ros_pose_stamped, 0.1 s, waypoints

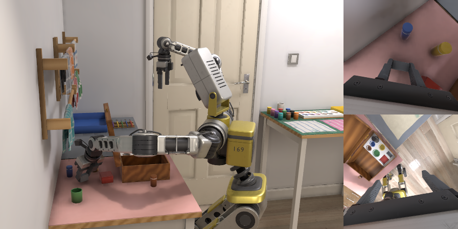R 357 -189 377, 0 0 -100, 0 -100 0, 110. L 579 271 39, 49 -24 -84, -45 -89 0, 43. Base. Camera -196 1631 716, 26 -93 -25, -96 -27 2
right_pose: {position: {x: 0.3567, y: -0.1891, z: 0.3768}, orientation: {x: 1.000, y: 0.000, z: 0.000, w: 0.000}}
right_gripper: {position: 0.1100}
left_pose: {position: {x: 0.5789, y: 0.2713, z: 0.0386}, orientation: {x: 0.933, y: -0.220, z: 0.278, w: 0.066}}
left_gripper: {position: 0.0427}
base: {forward: 0.0000, left: 0.0000, turn_left: 0.000}

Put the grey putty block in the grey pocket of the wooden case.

right_pose: {position: {x: 0.3562, y: -0.1895, z: 0.3771}, orientation: {x: 1.000, y: 0.000, z: 0.000, w: 0.000}}
left_pose: {position: {x: 0.5486, y: 0.2804, z: 0.0628}, orientation: {x: 0.933, y: -0.222, z: 0.276, w: 0.066}}
left_gripper: {position: 0.0381}
base: {forward: -0.0001, left: 0.0000, turn_left: 0.000}
